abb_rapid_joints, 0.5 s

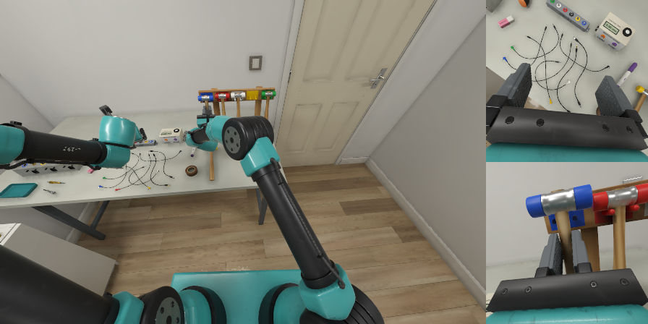R joints -34 68 71 23 -71 143, 816 163 245, 93 6 36, 7 -100 0, 17. L joints 15 10 130 -121 32 118, 568 445 260, 61 44 -66, 53 -84 -7, 94. Camera 49 -2 680, 67 -2 -74, -2 -100 0
T_ROB_R: MoveAbsJ [-33.7,68.2,70.8,22.7,-70.7,143.4], vmax, fine, tool0;
T_ROB_R: g_MoveTo 16.8;
T_ROB_L: MoveAbsJ [14.7,10.0,130.0,-120.8,32.5,117.8], vmax, fine, tool0;
T_ROB_L: g_MoveTo 94.0;

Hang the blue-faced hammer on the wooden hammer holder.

T_ROB_R: MoveAbsJ [-32.4,71.4,63.4,21.9,-66.5,142.6], vmax, fine, tool0;
T_ROB_R: g_MoveTo 0.0;
